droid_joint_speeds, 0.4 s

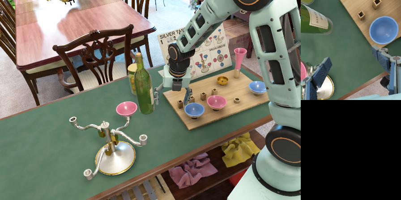R joints 0 20 -10 121 7 25 31, 495 -80 163, 25 -5 -97, -70 -70 -15, 106. Torso joints 429. Base. Camera -11 477 819, 57 -50 -65, -72 -69 -10

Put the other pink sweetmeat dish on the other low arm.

[-0.04, 0.06, -0.52, 0.04, 0.00, 0.11, 0.78, 0.23, 0.000, 0.000, 0.000, 0.000]
